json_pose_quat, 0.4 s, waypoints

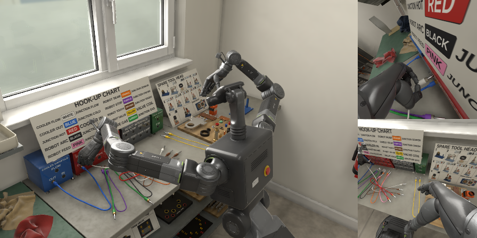R 396 -281 331, -27 55 -79, 94 -3 -34, 96, tips 15 -12 123, 21 106 124, 4 106 125, -13 107 122, -28 104 102. L 663 345 78, 17 0 -98, -2 -100 0, 0, tips 17 -38 106, 19 -54 109, 7 -45 63, -10 -42 56, -22 -41 51. Base. Camera -433 992 974, 56 -68 -47, -77 -64 2
{"right": {"position": [0.396, -0.281, 0.331], "rotation": [0.314, -0.712, -0.623, -0.084], "gripper": 0.096, "thumb": [0.015, -0.012, 0.123], "index": [0.021, 0.106, 0.124], "middle": [0.004, 0.106, 0.125], "ring": [-0.013, 0.107, 0.122], "little": [-0.028, 0.104, 0.102]}, "left": {"position": [0.663, 0.345, 0.078], "rotation": [0.001, -0.996, 0.012, -0.087], "gripper": 0.000, "thumb": [0.017, -0.038, 0.106], "index": [0.019, -0.054, 0.109], "middle": [0.007, -0.045, 0.063], "ring": [-0.010, -0.042, 0.056], "little": [-0.022, -0.041, 0.051]}, "base": [0.000, 0.000, 0.000]}

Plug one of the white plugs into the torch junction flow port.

{"left": {"position": [0.676, 0.345, 0.080], "rotation": [0.001, -0.996, 0.008, -0.088], "gripper": 0.001, "thumb": [0.021, -0.064, 0.087], "index": [0.025, -0.029, 0.087], "ring": [-0.010, -0.041, 0.057], "little": [-0.021, -0.040, 0.053]}}
